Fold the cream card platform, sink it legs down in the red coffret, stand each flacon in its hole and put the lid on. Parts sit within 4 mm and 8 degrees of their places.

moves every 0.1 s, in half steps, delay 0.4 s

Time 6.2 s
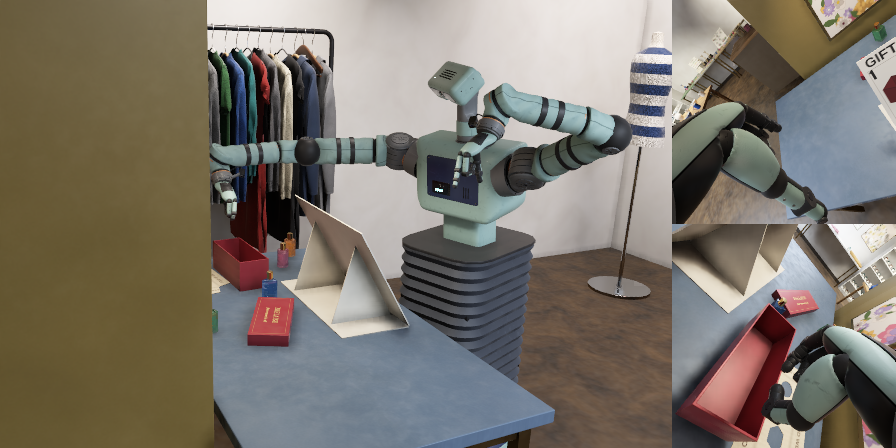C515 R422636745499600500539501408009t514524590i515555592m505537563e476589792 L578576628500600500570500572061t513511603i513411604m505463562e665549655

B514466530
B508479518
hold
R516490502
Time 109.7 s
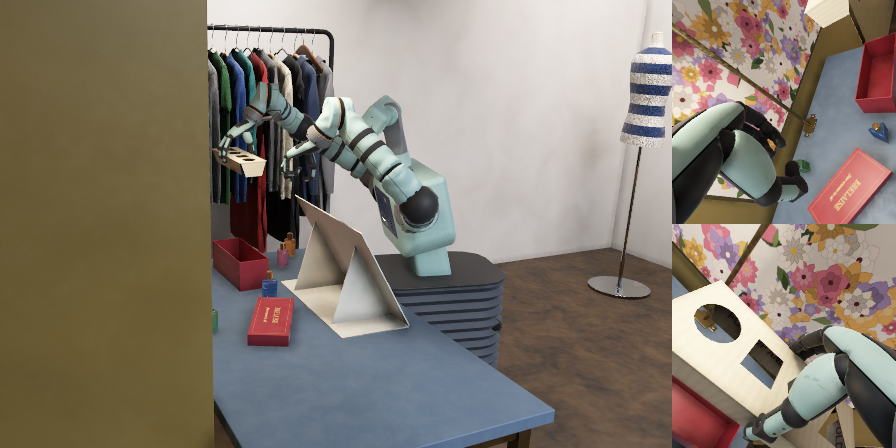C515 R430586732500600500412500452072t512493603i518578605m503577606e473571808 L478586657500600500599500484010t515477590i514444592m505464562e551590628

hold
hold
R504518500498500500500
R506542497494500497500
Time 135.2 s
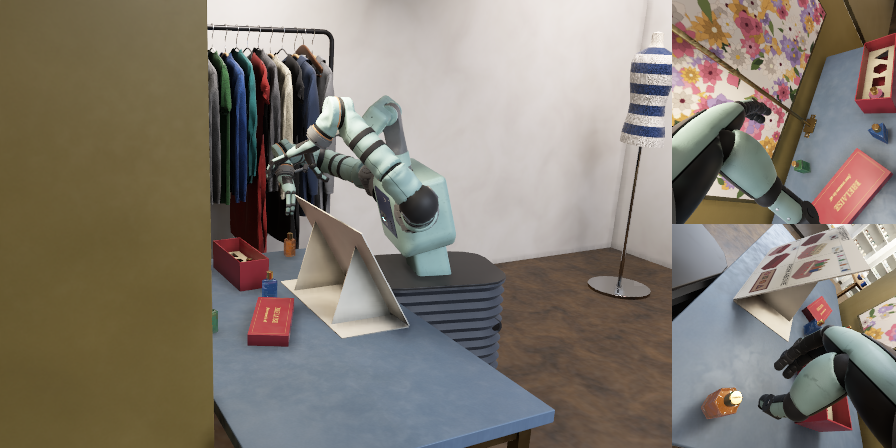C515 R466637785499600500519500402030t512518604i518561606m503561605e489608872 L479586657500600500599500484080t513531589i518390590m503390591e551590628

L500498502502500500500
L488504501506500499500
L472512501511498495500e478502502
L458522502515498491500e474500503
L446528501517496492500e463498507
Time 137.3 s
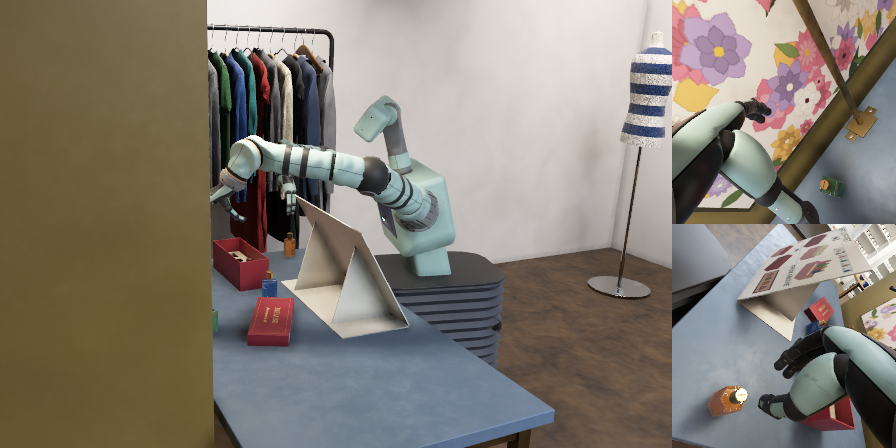C515 R466637786500600500519500402030t512518604i518561606m503561605e489607873 L429611637504600509597494523080t513531589i518390590m503390591e523576643

hold
L504506502t500499501i500502502m500501501
L504514502t500495504i500506504m500505504
L504518500i500506505
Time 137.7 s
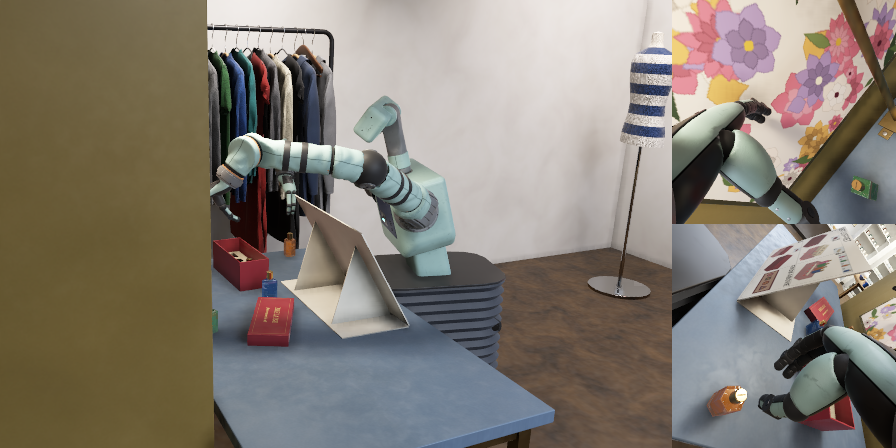C515 R466637786500600500519500402030t512518604i518561606m503561605e489607873 L427608631500600500596499528080t513531589i518390590m503390591e523573645

L502518500t500493505i500506504m500505504
L502518500t500492507i500505504m500505504
L504518500t500492506i500505504m500507505
L504518500t500493504i500504503m500505503
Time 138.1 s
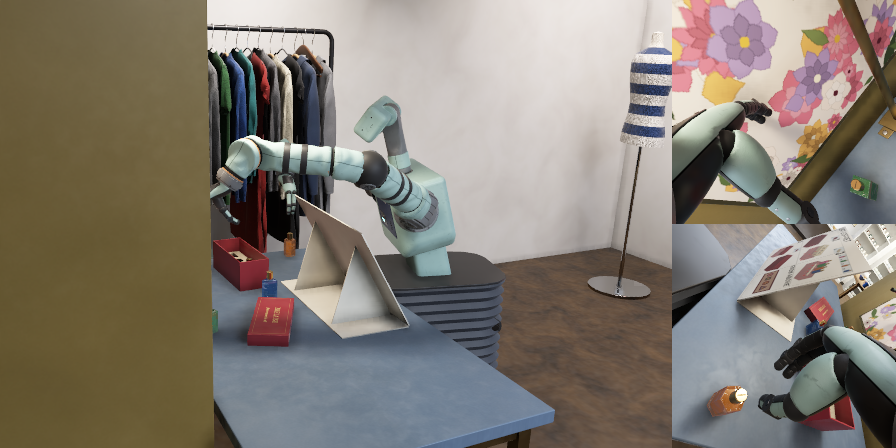C515 R466637786500600500519500402030t512518604i518561606m503561605e489607873 L427610631500600500596500528080t513530590i518392592m503391592e523574644

L504518502t500494503i500506504m500507505
L502518502t500495503i500506504
L502518500t500495503i500508505m500506504
L504518500t500494503i500507504m500506503
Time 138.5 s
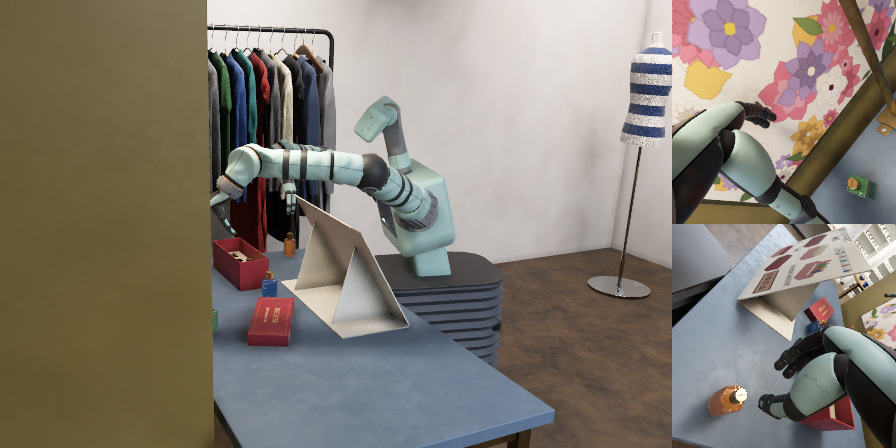C515 R466637786500600500519500402030t512518604i518561606m503561605e489607873 L427615630500600500596500528080t513521598i517399597m503398598e523575643

L504516500t500493503i500508504m500508503
L502516500500500502500i500507502m500505502
L502518502t500493502i500508502m500507501
L504518502t500492501i500507501m500505500
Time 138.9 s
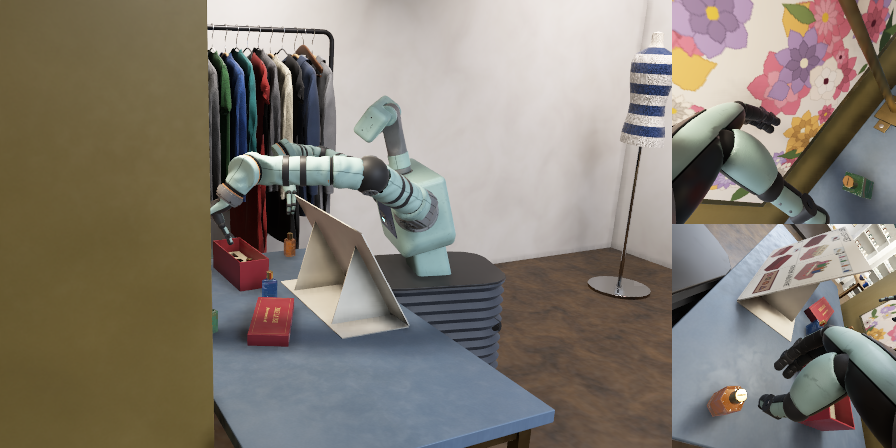C515 R466637786500600500519500402030t512518604i518561606m503561605e489607873 L427620631500600500596500528080t513515601i517405602m504405603e523577642

L504518500t500494500i500505500m500507500
L502518500t500496500i500504500
L502518502t500495500i500505500m500507500e490504503
L504518502t500496500e492502503
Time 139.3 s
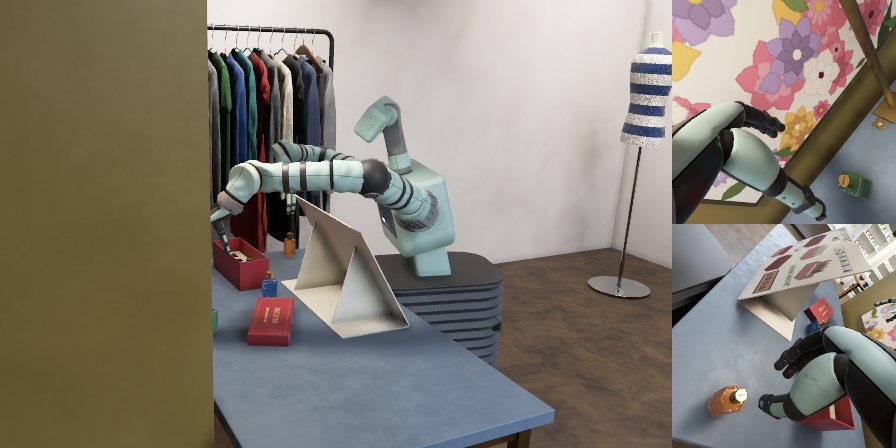C515 R466637786500600500519500402030t512518604i518561606m503561605e489607873 L427624631500600500596500528080t513508604i517415605m504412605e524578641

L504516500t500494500i500506500m500507500
L502518500t500491500
L502518500t500494500i500505500m500507500
L502516500t500491500i501509500m500507500
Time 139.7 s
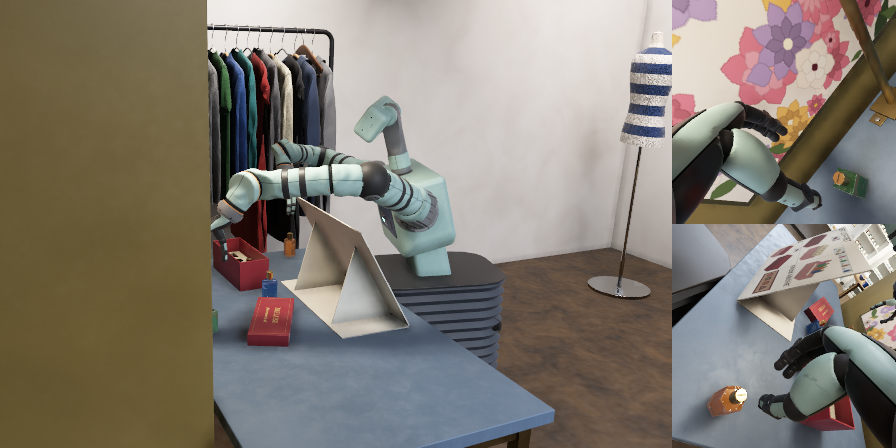C515 R466637786500600500519500402030t512518604i518561606m503561605e489607873 L427629630500600500596500528067t513500605i517422606m504420605e524579641

L502516502t500495500i501506500m500507500
L504516502t500492500m500505500
L504518502t500497500i500505500m500505500
L502532500t500497500i500505500m500505500
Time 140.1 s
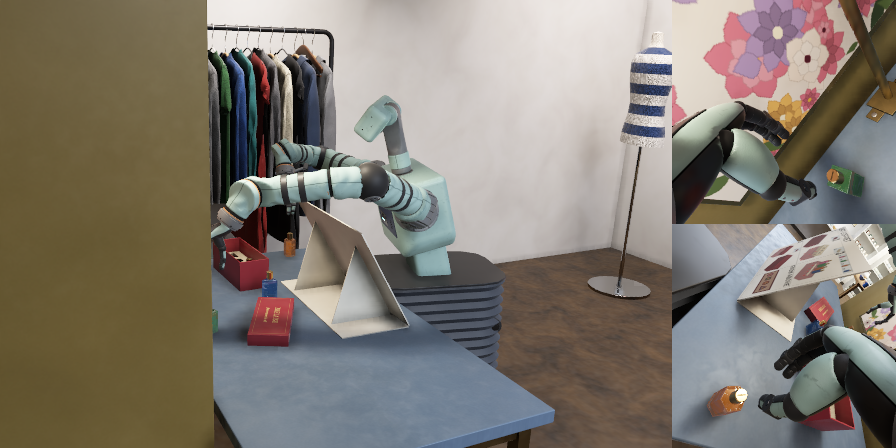C515 R466637786500600500519500402030t512518604i518561606m503561605e489607873 L427634630500600500596500528052t513492605i517428606m504427605e523580640

L502546500t500497499m500502499
L502546500t501485497i499510498m500505499
L502540500t500497500i500503500m500501500
L504522502t501490498i500507498m500505499
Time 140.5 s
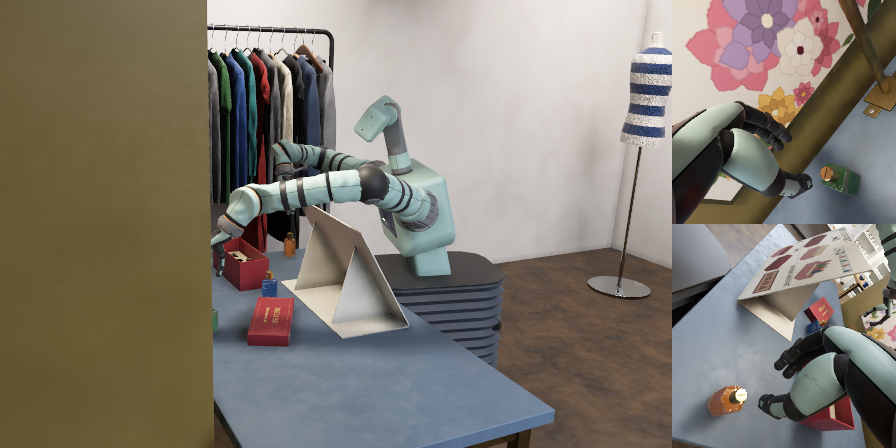C515 R466637786500600500519500402030t512518604i518561606m503561605e489607873 L427638631500600500596500528038t513485605i518435606m504434605e523582640

L504504502t499506501i500496501m500500501
hold
hold
Li500498500
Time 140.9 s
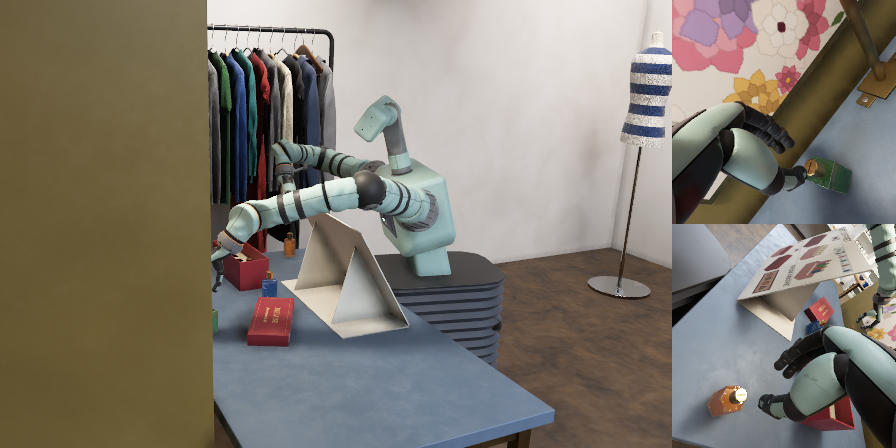C515 R466637786500600500519500402030t512518604i518561606m503561605e489607873 L427649630500600500596500528022t513476603i517443605m504439605e521585639

L502496500500498500500
L502506500500500500500
L502522500500504500500e487506507
L502532500500504500500e487512505
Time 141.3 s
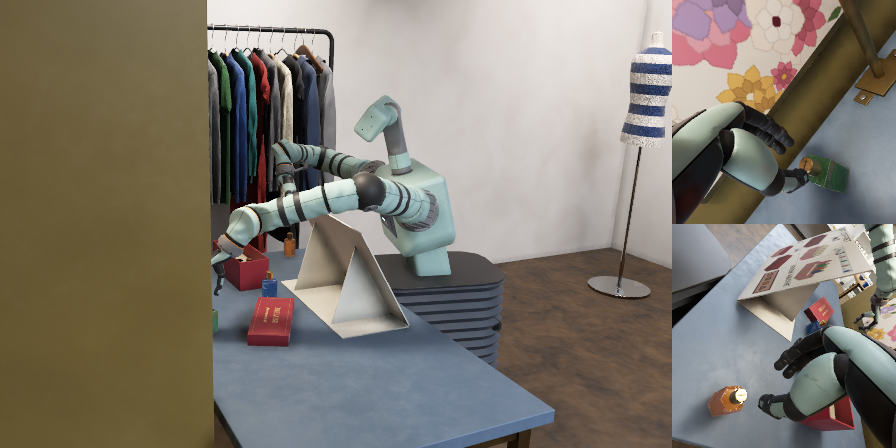C515 R466637786500600500519500402030t512518604i518561606m503561605e489607873 L427650630500600500596500528029t512481604i518440606m504439606e521586639

L502532500500504500500
L504524500
L504508500
hold
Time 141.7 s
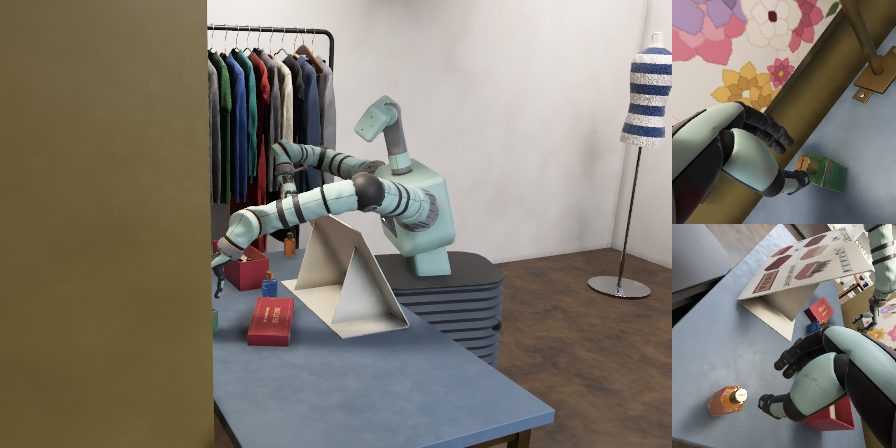C515 R466637786500600500519500402030t512518604i518561606m503561605e489607873 L427653630500600500596500527030t512482604i518439605m504439606e520586640

hold
Lt500494500i500506500m500506500
Lt500488500i500511500m500512500
Lt500494500i500506500m500505500
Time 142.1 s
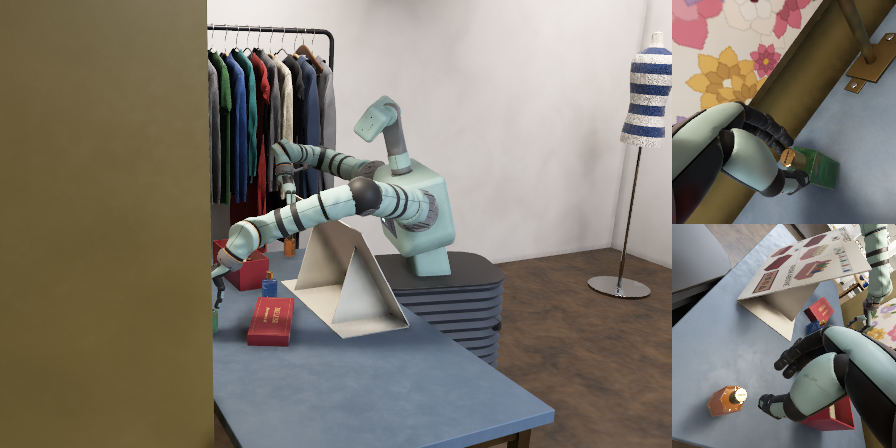C515 R466637786500600500519500402030t512518604i518561606m503561605e489607873 L427658630500600500597500526030t512482604i518439605m504439606e519589639

Lt501494499i500504499m500502499
Lt501491497i500505498m500501498
Lt501489496i500507497m500503498
Lt501493498i500505498m500502499
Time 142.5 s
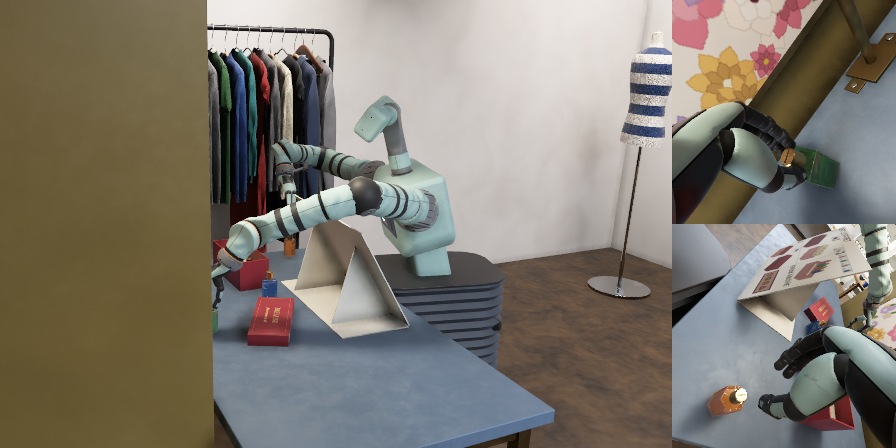C515 R466637786500600500519500402030t512518604i518561606m503561605e489607873 L427658630500600500597500526016t512475605i518446606m504447606e519589639

Lt501493498i499507498m500502500
hold
hold
Lt502492498m500502499
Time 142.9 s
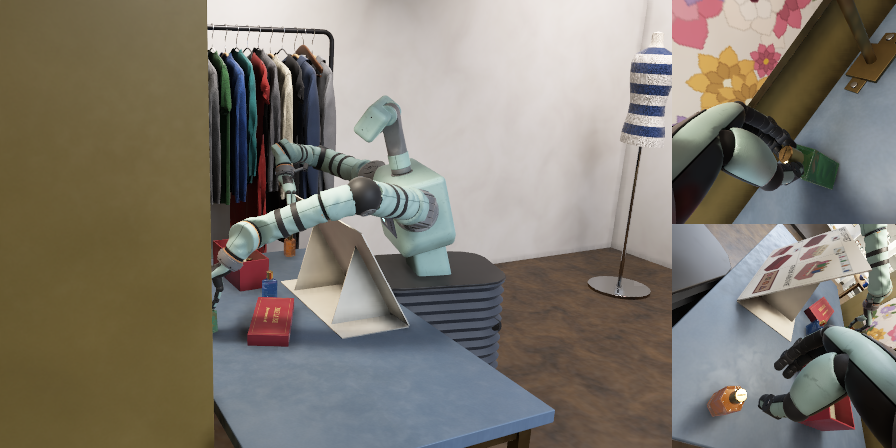C515 R466637786500600500519500402030t512518604i518561606m503561605e489607873 L427658630500600500597500526012t512472603i518447605m504448604e519589639

R502506500
R502520500500498500500
R502534500
R502544500
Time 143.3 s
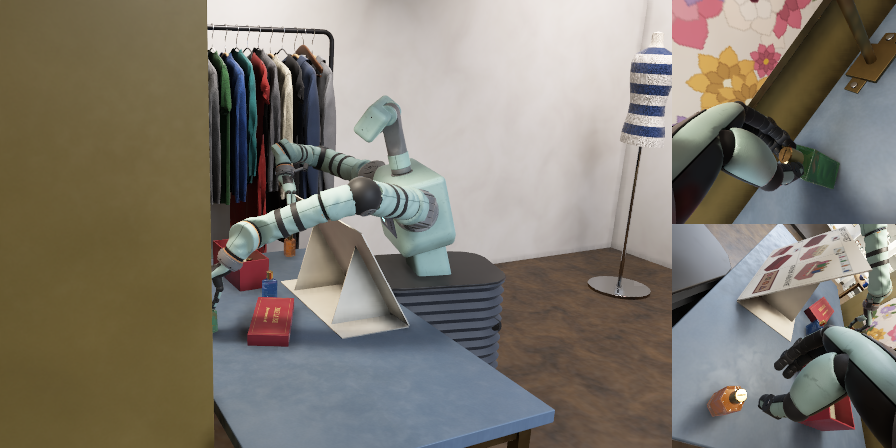C515 R466637786500600500519500402030t512518604i518561606m503561605e489607873 L427658630500600500597500526012t512472604i517447605m504449605e519589639

R502542502
R502532502
R502520500
hold
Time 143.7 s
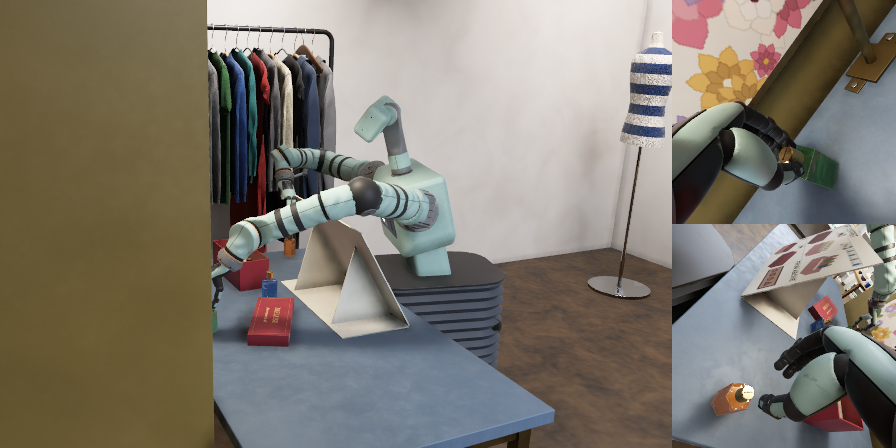C515 R466643786500600500520500402030t512518604i518561606m503561605e489610873 L427658630500600500597500526011t513472604i517447605m504449604e519589639

hold
hold
R502514500
R502532500
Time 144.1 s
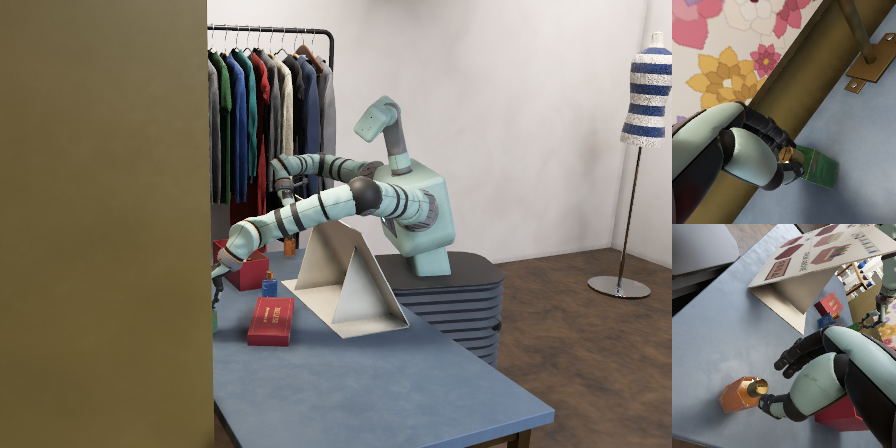C515 R466650786500600500520500402030t512518604i518561606m503561605e490614873 L427658630500600500597500526011t513472604i517447605m504449604e519589639

R502534500500502500500
R502530500 Lt500492498i500507498
R504516500
hold
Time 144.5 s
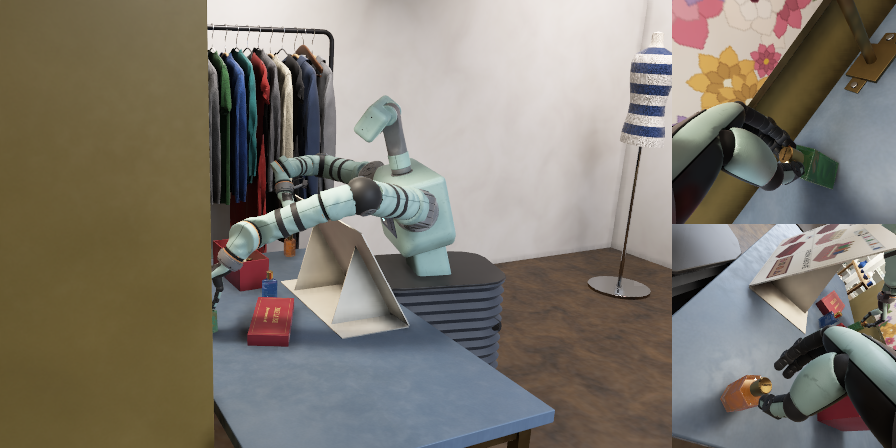C515 R466653785500600500520500402030t512518604i518561606m503561605e490614873 L427658630500600500597500526011t513472604i517447605m504449604e519589639

hold
Rt500502500i500497500m500498500
Rt500508500i500491500m500492500
Rt500511500i500488500m500488500
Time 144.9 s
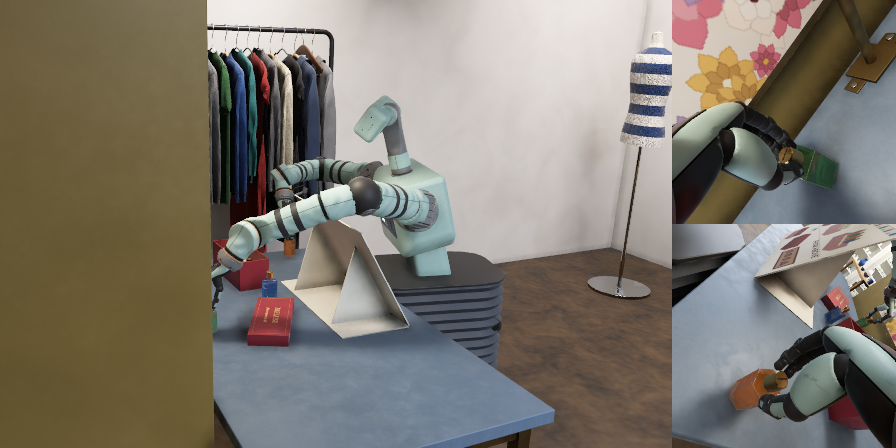C515 R466658785500600500519500402030t512518604i518561606m503561605e490618873 L427658630500600500597500526011t512472604i518447605m504449604e519589639

Rt500510500i500494500
Rt500503500i500494499m500495500
Rm500500499
Rt501506498i500492498m500499499
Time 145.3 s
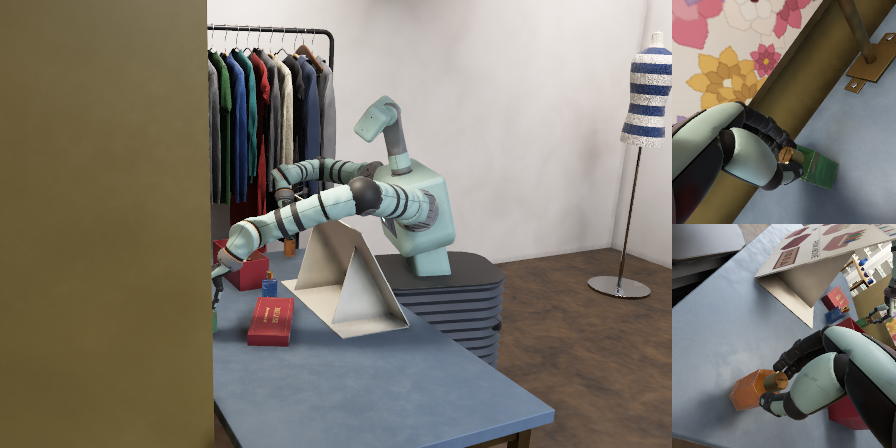C515 R466658785500600500519500402021t513522604i518556606m503556605e490618873 L427658630500600500597500526011t511472604i518447605m504449604e519589639

Rt501510497i499492497
Rt501507498i499494498
Rt501509497i499492497m500497499
Rt502510497i500491497 Lt502492498m500502499
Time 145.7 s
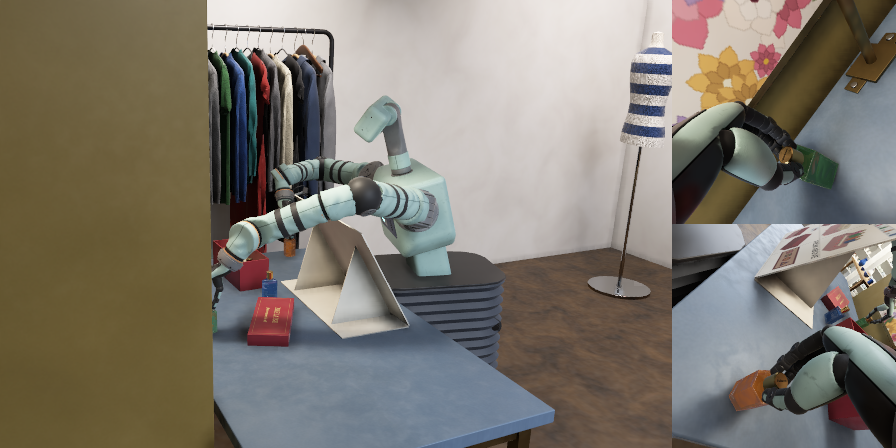C515 R466658785500600500519500402013t512525605i518551606m503550605e490618873 L427658630500600500597500526011t511472604i518447605m504449604e519589639

hold
hold
hold
hold
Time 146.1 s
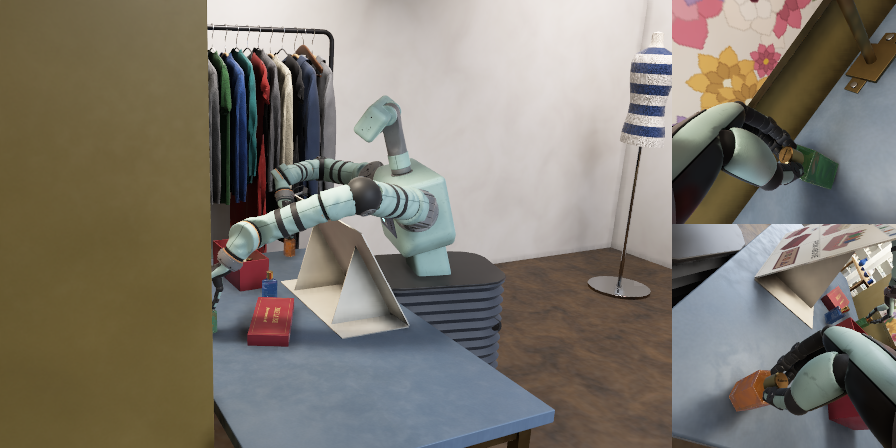C515 R466658785500600500519500402011t512526604i517551606m503550605e490618873 L427658630500600500597500526011t512472604i518447605m504449604e519589639

R502498500
hold
hold
R502470498
R498444496498502500500
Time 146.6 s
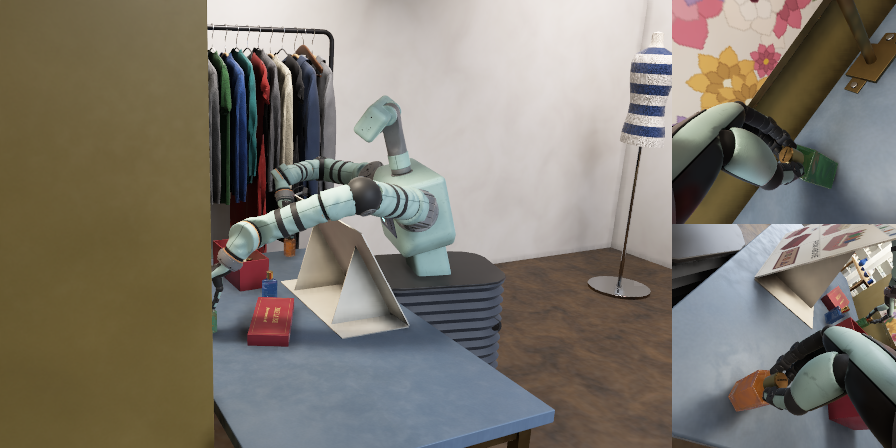C515 R466658785500600500519500402011t513526604i518551606m503549605e490618873 L427658630500600500597500526011t512472604i518447605m504449604e519589639

R488440481496512502500
R475446463492522501500t501512496i499490497
R463454450490528501500t502513496i499489497m501497499
R457462442488532501500t502515495i499488496
R456464437486536503500m500496499
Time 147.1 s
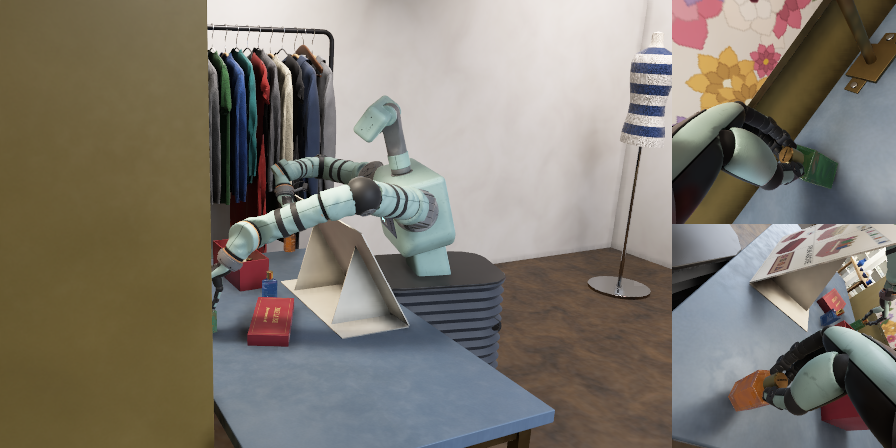C515 R466652785500600500518500402011t513526604i518551606m503549605e490615873 L427658630500600500597500526011t512472604i518447605m504449604e519589639

R456464437486536503500
R458466440486534503500m500496498
R458466440486536503500
R456466437486536503500
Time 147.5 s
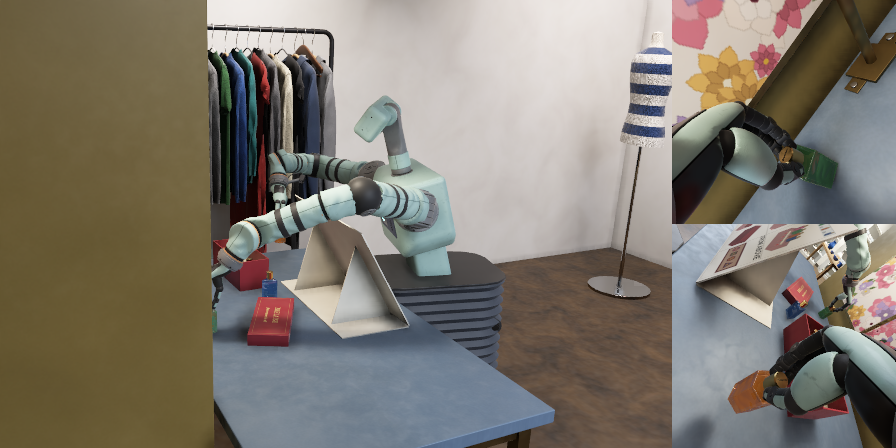C515 R458643774499600493498493400011t512527604i518550606m504549605e483614867 L427658630500600500597500526011t512472604i518447605m504449604e519589639

R456464437485536505500
R458464438485536505500
R458466440486536503500
R459474444486534503500
